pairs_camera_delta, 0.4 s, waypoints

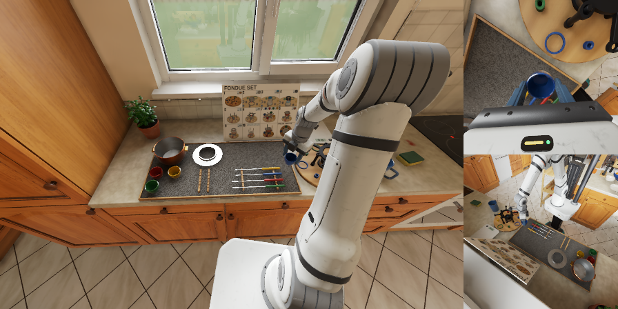R 272 13 771, -1 66 75, 65 57 -50, 57. Base. Camera 687, 0 -66 -75

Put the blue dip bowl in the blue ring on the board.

position x=+80 y=-5 z=+19 rotation rx=-0.1 ry=+5.4 rz=+5.5 grip=-10 | base forward=+0 left=+0 turn_left=+0.0
